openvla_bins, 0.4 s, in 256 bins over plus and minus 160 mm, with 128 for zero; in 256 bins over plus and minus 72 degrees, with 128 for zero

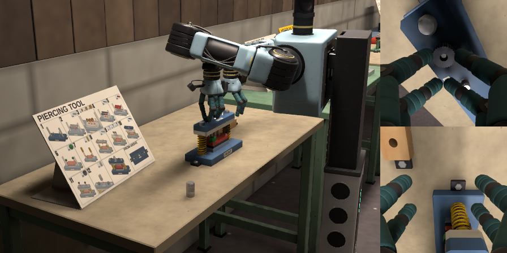R 157 -63 2010, 0 95 30, 85 15 -50, 66, tips 19 -41 131, 19 41 131, -19 41 131, -19 -41 131. L 75 -38 1804, 1 95 30, -44 -27 86, 20, tips 18 18 131, 19 -18 131, -19 -9 128, -19 8 128. Base. Camera 665, -1 -95 -30

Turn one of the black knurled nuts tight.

128 128 128 128 128 128 152 128 128 128 128 128 128 128 128 128 128 128 128 125 131 118 129 209 153 12 128 130 128 128 125 129 128 126 129 128 130 129 128 128 128
